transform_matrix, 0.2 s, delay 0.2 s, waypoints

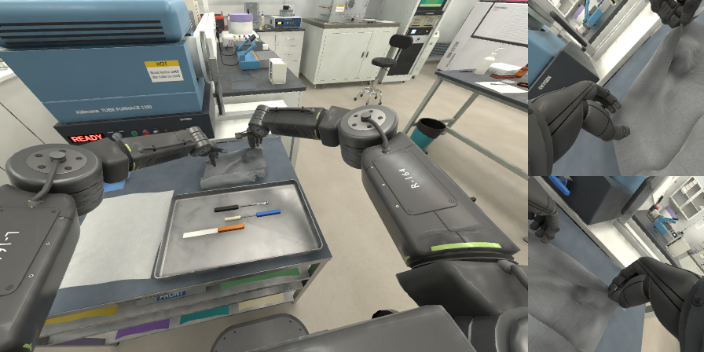R 719 -81 70, 6 0 -100, 99 10 6, 0, tips 13 37 103, 17 48 105, 3 46 104, -10 43 102, -23 45 92. L 710 77 30, 8 -1 -100, -99 10 -8, 33, tips 12 -17 105, 18 -62 105, 3 -63 106, -11 -63 103, -23 -65 92. Base. Camera 134 -15 507, 68 -13 -72, -19 -98 0
right matrix: -0.097 0.993 0.063 0.719 0.995 0.097 0.004 -0.081 -0.002 0.063 -0.998 0.070; gripper: 0.000; thumb: 0.013 0.037 0.103; index: 0.017 0.048 0.105; middle: 0.003 0.046 0.104; ring: -0.010 0.043 0.102; little: -0.023 0.045 0.092
left matrix: -0.104 -0.992 0.077 0.710 -0.995 0.104 -0.006 0.077 -0.002 -0.077 -0.997 0.030; gripper: 0.033; thumb: 0.012 -0.017 0.105; index: 0.018 -0.062 0.105; middle: 0.003 -0.063 0.106; ring: -0.011 -0.063 0.103; little: -0.023 -0.065 0.092
base: 0.000 0.000 0.000

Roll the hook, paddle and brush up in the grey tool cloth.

right matrix: -0.140 0.988 0.062 0.714 0.990 0.140 0.006 -0.083 -0.002 0.062 -0.998 0.084; thumb: 0.014 0.043 0.100; index: 0.017 0.043 0.103; middle: 0.004 0.046 0.104; ring: -0.010 0.044 0.102
left matrix: -0.147 -0.985 0.084 0.706 -0.989 0.147 -0.011 0.073 -0.001 -0.085 -0.996 0.034; gripper: 0.034; thumb: 0.013 -0.017 0.105; middle: 0.004 -0.062 0.106; ring: -0.011 -0.062 0.103; little: -0.023 -0.064 0.092
